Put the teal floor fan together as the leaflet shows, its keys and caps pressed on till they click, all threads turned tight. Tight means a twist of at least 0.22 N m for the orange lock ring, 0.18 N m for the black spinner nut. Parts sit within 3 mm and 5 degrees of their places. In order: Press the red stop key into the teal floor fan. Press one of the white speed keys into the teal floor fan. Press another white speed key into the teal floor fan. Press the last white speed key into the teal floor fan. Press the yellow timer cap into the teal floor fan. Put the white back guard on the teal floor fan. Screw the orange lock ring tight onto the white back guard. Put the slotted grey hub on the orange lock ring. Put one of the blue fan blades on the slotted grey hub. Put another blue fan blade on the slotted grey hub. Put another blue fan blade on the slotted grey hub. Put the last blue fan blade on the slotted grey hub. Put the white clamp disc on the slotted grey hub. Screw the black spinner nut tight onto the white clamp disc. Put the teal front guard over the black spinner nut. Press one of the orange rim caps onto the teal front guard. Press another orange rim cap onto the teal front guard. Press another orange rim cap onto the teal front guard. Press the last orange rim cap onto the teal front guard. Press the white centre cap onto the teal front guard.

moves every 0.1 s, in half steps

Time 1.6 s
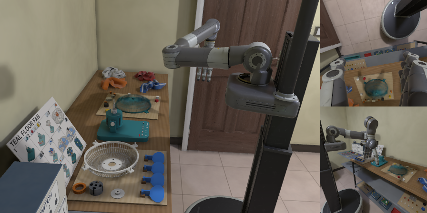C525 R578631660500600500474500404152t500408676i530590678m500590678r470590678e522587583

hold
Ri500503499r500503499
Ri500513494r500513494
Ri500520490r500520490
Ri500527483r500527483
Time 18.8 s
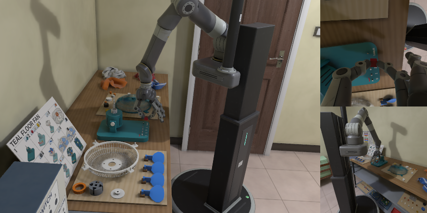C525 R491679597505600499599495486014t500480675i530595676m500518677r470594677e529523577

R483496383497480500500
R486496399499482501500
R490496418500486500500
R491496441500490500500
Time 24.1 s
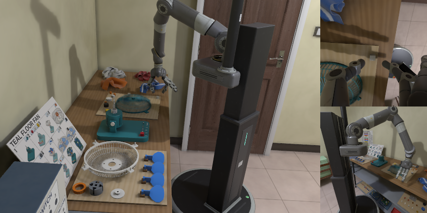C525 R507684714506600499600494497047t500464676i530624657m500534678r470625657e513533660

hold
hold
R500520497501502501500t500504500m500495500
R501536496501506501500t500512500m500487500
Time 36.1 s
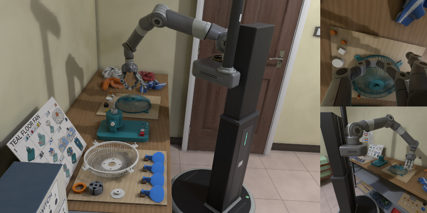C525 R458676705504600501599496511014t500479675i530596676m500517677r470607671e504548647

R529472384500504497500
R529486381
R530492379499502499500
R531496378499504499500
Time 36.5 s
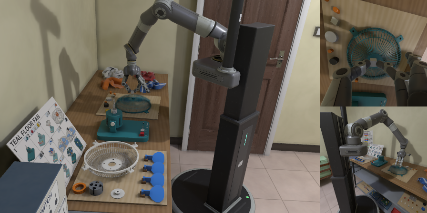C525 R464673679503600501600496508014t500479675i530595676m500517677r470607671e506534629

R531500381
R530502382500502497500
R529502381
R530502379499502499500
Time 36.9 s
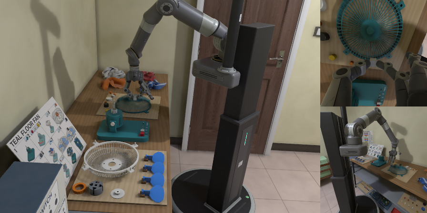C525 R471673652504600500600496506014t500479675i530595676m500517677r470607671e511527611

R530502379499504499500
R530504382
R530508382500502500500
R531510381499502499500
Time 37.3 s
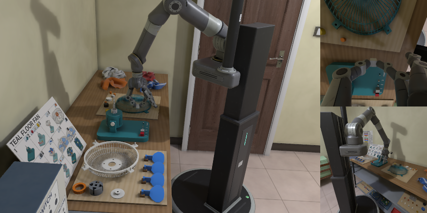C525 R478675625504600500600496504014t500479675i530595676m500517677r470607671e518524595

R530510382499502499500
R529510381500502500500
R529510384500502500500
R527510398499502499500
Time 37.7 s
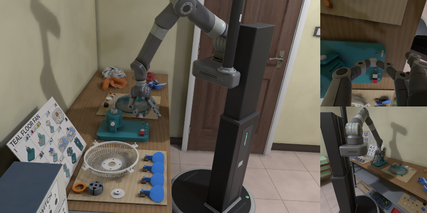C525 R484677599504600500600496502014t500479675i530595676m500517677r470607671e527524579

R521508417499502499500
R516506440
R512504460
R506502478
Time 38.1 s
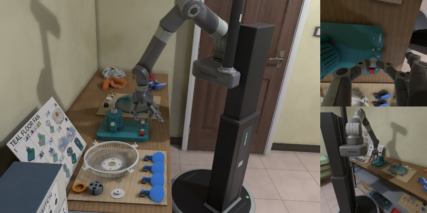C525 R487678587505600500600495501014t500479675i530595676m500517677r470607671e533525570

hold
hold
hold
R500520500499502501500
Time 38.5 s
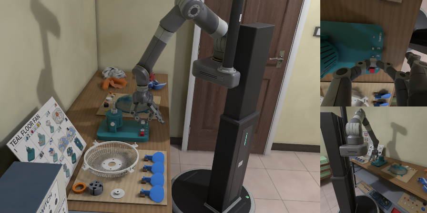C525 R487679587505600499600495501014t500479675i530595676m500517677r470607671e533525570

R501538499500504503500
R500538500
R500528500
R500518500
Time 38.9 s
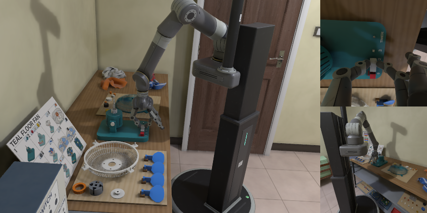C525 R487686587504600500600496500014t500479675i530595676m500517677r470607671e530531570

R501514501
R500510500
R500508500
R500506500
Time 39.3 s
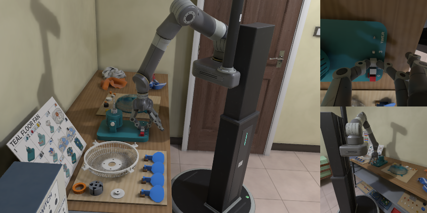C525 R487689587504600500600496500014t500479675i530595676m500517677r470607671e529532570

R500504500
R500502500
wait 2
R500500500t500507497m500489496
R500498500t500499500m500499500
R500498500t500498500m500501500
R500496500t500497500m500502500
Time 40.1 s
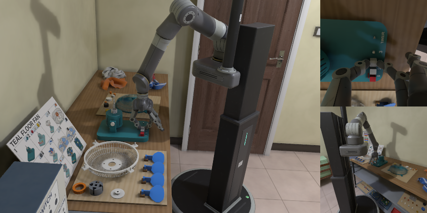C525 R487689587504600500600496500017t500478675i530595676m500518677r470607671e528533570

R500496500t500497500m500503500
R500494500t500494500i500508496m500507500r500505497
R503488500i500517491r500511492
R507482501i500517490
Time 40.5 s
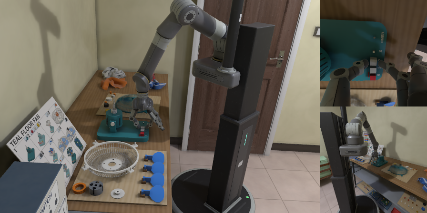C525 R487687587504600500600496500028t500473676i530603673m500524677r470611668e529531570

R514480502500500503500i500515490r500506495
R523482502i500511492m500502500r500505495
R527490500502500504500i500511491r500507494
R528500501500500506500r500508494
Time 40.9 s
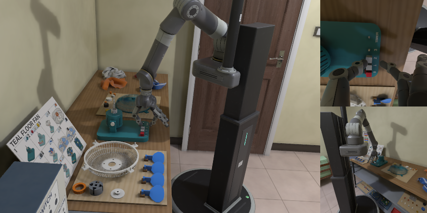C525 R492684587501600500600499499032t500471675i530621661m500527677r470620661e532526571

R520508502i500504496
R509512502i500504496
R503516500i500504496r500501499
R500516500
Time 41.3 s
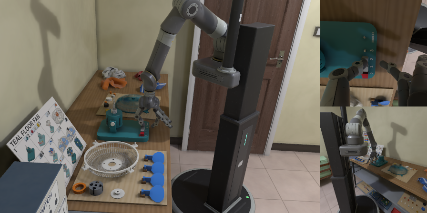C525 R494686587499600500600501499032t500472675i530621660m500527677r470623659e531526572

R503518500t500499501m500500501
R503518500
R506518500t500497502
R506518500t500496503
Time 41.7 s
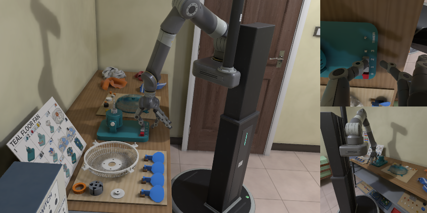C525 R494686587497600500600503499031t500474674i530621660m500527678r470623659e530526573

Rt500495503
hold
Rt500494504
hold
R506516500t500488504m500504500
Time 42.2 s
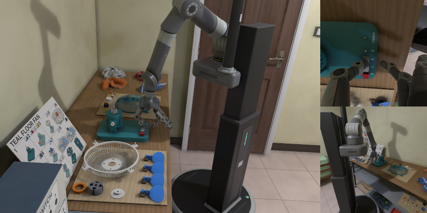C525 R494686587497600500600503499031t500473675i530621660m500527678r470623659e530525573

R506502500t500483503m500507500
R500484503500496494500t500482502
R484464524501484496500t500484501
R473452551500470497500t500499499
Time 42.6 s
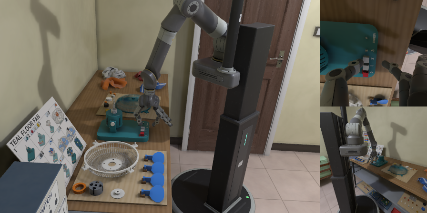C525 R494683588499600500600501502051t500459678i530621660m500533678r470623659e532523574

R459460579500454497500t500505498
R447474595500442497500t500507498
R441482603501436499500
R441486603501436499500
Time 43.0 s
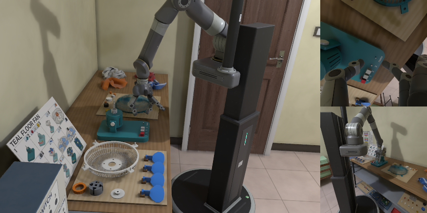C525 R482675609500600500589500546049t500462676i530621660m500534678r470623659e525518590

R442488604501436499500
R442492604500436500500t500501500
R442494604500436500500
R442496604503436500500
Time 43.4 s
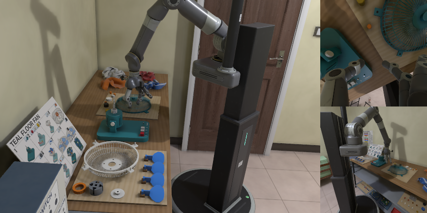C525 R469673632501600501555499583048t500463676i530621660m500534678r470623659e516520609

R442498604503436500500
R442500604501436501500
R442500604501438501500
R442502604501436501500
